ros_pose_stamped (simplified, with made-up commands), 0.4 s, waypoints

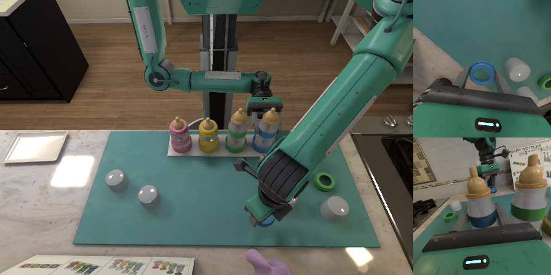R 455 144 107, 100 0 -4, 0 -100 0, 58. L 710 101 81, 1 1 -100, -60 80 0, 58. Base. Camera 905 -28 668, -60 -3 -80, -2 100 -2
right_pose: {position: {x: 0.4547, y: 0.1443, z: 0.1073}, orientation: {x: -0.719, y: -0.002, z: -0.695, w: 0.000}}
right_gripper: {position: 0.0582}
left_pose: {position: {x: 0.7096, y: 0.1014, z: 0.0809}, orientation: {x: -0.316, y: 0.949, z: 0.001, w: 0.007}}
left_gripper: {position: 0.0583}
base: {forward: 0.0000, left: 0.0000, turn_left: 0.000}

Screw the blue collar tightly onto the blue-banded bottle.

right_pose: {position: {x: 0.4545, y: 0.1445, z: 0.1072}, orientation: {x: -0.720, y: -0.002, z: -0.694, w: 0.000}}
right_gripper: {position: 0.0501}
left_pose: {position: {x: 0.6534, y: 0.1123, z: 0.1213}, orientation: {x: -0.456, y: 0.890, z: 0.007, w: 0.002}}
left_gripper: {position: 0.0498}
base: {forward: 0.0000, left: -0.0001, turn_left: 0.000}
